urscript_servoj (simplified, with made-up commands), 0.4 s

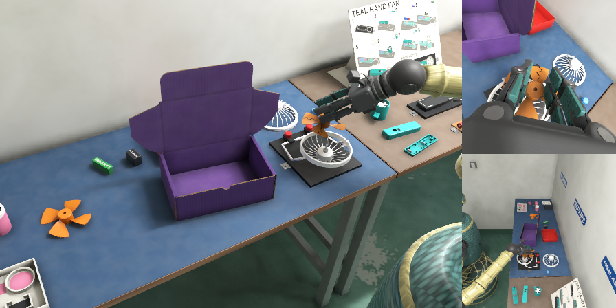R joints 124 68 71 127 91 44 21, 679 -186 172, 56 53 -64, 69 -73 0, 32. Torso joints 404. Camera -84 554 905, 65 -38 -66, -48 -88 4
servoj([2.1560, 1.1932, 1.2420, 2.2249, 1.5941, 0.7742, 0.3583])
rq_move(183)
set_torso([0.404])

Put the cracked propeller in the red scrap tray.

servoj([2.0563, 1.0252, 1.3296, 1.9281, 1.9083, 0.7668, -0.0561])
rq_move(255)
